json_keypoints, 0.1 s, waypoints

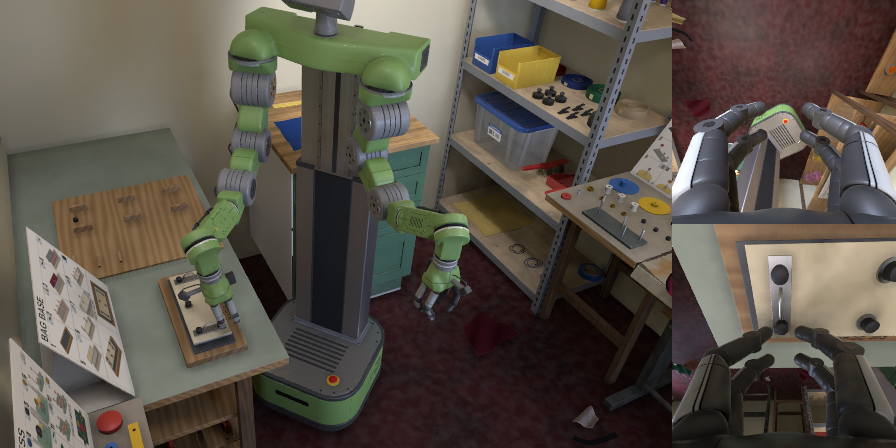R 554 -20 896, -13 11 -99, -64 -77 0, 24, tips 19 -20 147, 18 20 147, -18 20 147, -18 -20 146. L 325 472 944, 0 0 -100, 85 -52 0, 40, tips 18 28 147, 18 -28 146, -18 -28 146, -18 28 146. Base. Camera 1453 651 2031, -74 -31 -60, -41 91 4
{"right": {"points": [569.5, -33.5, 1013.8, 568.1, -3.2, 895.6, 540.0, -37.1, 895.5], "thumb": [18.6, -20.1, 146.7], "index": [18.4, 20.0, 146.7], "middle": [-18.4, 19.9, 146.7], "ring": [-18.4, -19.9, 146.4]}, "left": {"points": [325.0, 472.5, 1064.4, 350.8, 456.8, 944.5, 300.1, 488.0, 944.3], "thumb": [18.4, 27.6, 146.9], "index": [18.4, -27.9, 146.1], "middle": [-18.4, -27.9, 146.1], "ring": [-18.4, 27.9, 146.1]}, "base": [0.0, 0.0, 0.000]}

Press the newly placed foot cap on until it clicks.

{"right": {"points": [569.4, -33.2, 1005.7, 567.8, -2.7, 887.6, 539.4, -36.4, 887.5], "thumb": [18.6, -19.7, 146.9], "index": [18.4, 19.6, 146.9], "middle": [-18.4, 19.6, 146.6], "ring": [-18.4, -19.6, 146.8]}, "left": {"points": [326.4, 472.2, 1064.5, 351.0, 456.1, 944.4, 300.3, 487.6, 944.7], "index": [18.4, -28.2, 146.2], "middle": [-18.4, -28.2, 146.2], "ring": [-18.4, 28.3, 146.2]}, "base": [0.0, 0.3, 0.000]}
